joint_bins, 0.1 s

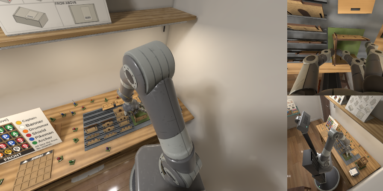R joints -38 26 -8 123 -13 38 94, 448 197 904, 3 -10 -99, 34 -93 10, 1, tips 0 -13 176, 30 99 175, 0 12 178, -30 99 175. Torso joints 779. Base. Camera 16 150 1644, 64 -5 -77, -8 -100 0

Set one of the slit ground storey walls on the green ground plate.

128 128 128 128 128 128 128 10 128 127 128 128 128 128 128 129 128 128 128 128 128 128 128 128
